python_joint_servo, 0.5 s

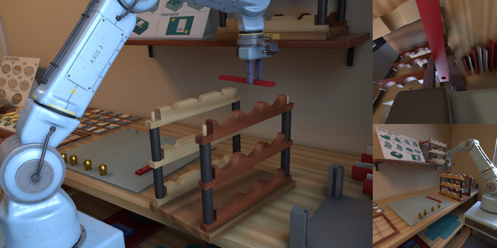R joints 21 33 2 72 -28 90 -118, 602 -191 302, 0 -1 -100, 96 -29 0, 21. Torso joints 585. Camera -258 -655 492, 74 60 -30, 61 -79 -6
arm.servo_j([0.361, 0.568, 0.042, 1.255, -0.496, 1.570, -2.062])
arm.gripper.move(0.021)
torso.move(0.585)

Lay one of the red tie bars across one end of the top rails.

arm.servo_j([0.435, 0.643, 0.062, 1.156, -0.522, 1.601, -2.253])
arm.gripper.move(0.000)
